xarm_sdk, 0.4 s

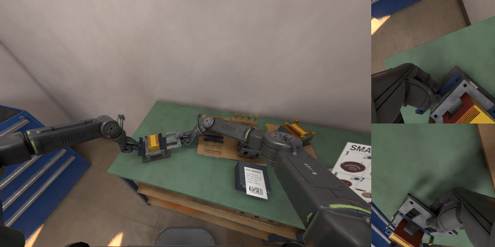R 551 46 914, -14 99 -6, 2 -6 -100, 1, tips 11 33 104, 19 46 105, 4 46 105, -9 36 47, -18 35 43. L 499 245 919, 14 -74 -65, 8 -65 76, 1, tips 12 -32 104, 19 -46 105, 5 -45 105, -9 -36 47, -18 -35 43. Base. Head 0 46. Camera 136 1 1463, 69 0 -72, 0 -100 0
right.set_servo_cartesian([550.7, 46.3, 914.4, -93.6, -0.8, 8.1])
right.set_gripper_position(6)
right.move_thumb(10.6, 32.6, 104.1)
right.move_index(19.2, 45.7, 105.5)
right.move_middle(4.3, 45.8, 105.3)
right.move_ring(-8.6, 35.8, 46.6)
right.move_little(-18.5, 35.2, 43.0)
left.set_servo_cartesian([498.5, 245.2, 918.5, 130.8, -1.7, 8.9])
left.set_gripper_position(7)
left.move_thumb(12.2, -32.0, 103.9)
left.move_index(19.4, -45.6, 105.0)
left.move_middle(4.9, -45.0, 105.0)
left.move_ring(-8.8, -35.7, 46.8)
left.move_little(-18.2, -34.8, 42.5)
base.move(0.0, 0.0, 0.0)
head.move(0.0, 45.8)

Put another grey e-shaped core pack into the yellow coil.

right.set_servo_cartesian([547.2, 57.8, 910.8, -90.3, -1.1, 8.1])
right.set_gripper_position(0)
right.move_thumb(11.4, 48.9, 97.2)
right.move_index(17.9, 37.7, 101.7)
right.move_middle(4.2, 36.6, 100.8)
right.move_ring(-8.9, 35.1, 47.2)
right.move_little(-18.1, 35.3, 43.1)
left.set_servo_cartesian([500.4, 235.1, 916.8, 130.2, -2.0, 9.5])
left.set_gripper_position(0)
left.move_thumb(12.2, -45.2, 98.9)
left.move_index(17.8, -38.7, 102.3)
left.move_middle(4.4, -36.3, 100.3)
left.move_ring(-8.9, -35.8, 46.5)
left.move_little(-17.9, -34.8, 42.5)
base.move(-0.1, -0.1, 0.0)
head.move(0.1, 45.8)
